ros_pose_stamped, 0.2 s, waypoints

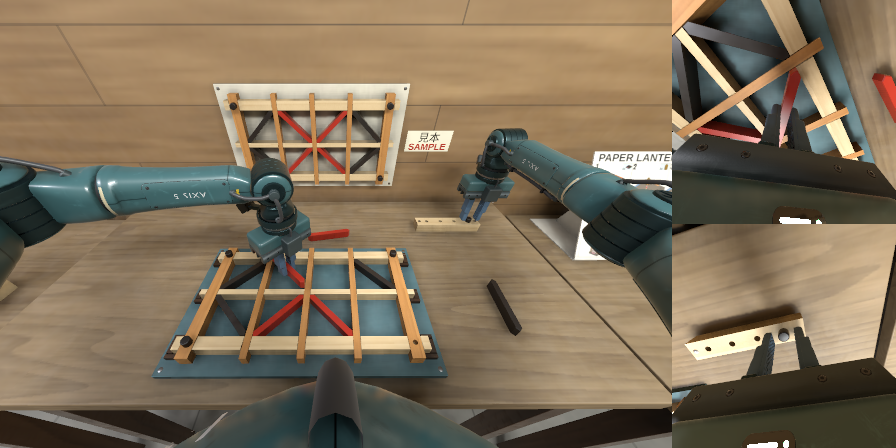R 621 -386 47, 0 0 -100, 0 -100 0, 29. L 429 107 55, 0 3 -100, 72 -70 -2, 11. Base. Head 0 40. Camera 114 0 441, 77 0 -64, 0 -100 0
right_pose: {position: {x: 0.6206, y: -0.3860, z: 0.0468}, orientation: {x: 1.000, y: -0.001, z: 0.001, w: 0.002}}
right_gripper: {position: 0.0285}
left_pose: {position: {x: 0.4293, y: 0.1070, z: 0.0546}, orientation: {x: -0.921, y: -0.389, z: -0.005, w: 0.013}}
left_gripper: {position: 0.0110}
base: {forward: 0.0000, left: 0.0000, turn_left: 0.000}
head: {pan: -0.002, tilt: 0.698}

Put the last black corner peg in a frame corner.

right_pose: {position: {x: 0.6206, y: -0.3860, z: 0.0398}, orientation: {x: 1.000, y: -0.008, z: 0.002, w: 0.003}}
right_gripper: {position: 0.0000}
left_pose: {position: {x: 0.4291, y: 0.1072, z: 0.0301}, orientation: {x: -0.921, y: -0.388, z: 0.018, w: 0.000}}
left_gripper: {position: 0.0007}
base: {forward: 0.0003, left: 0.0004, turn_left: 0.001}
head: {pan: -0.004, tilt: 0.697}
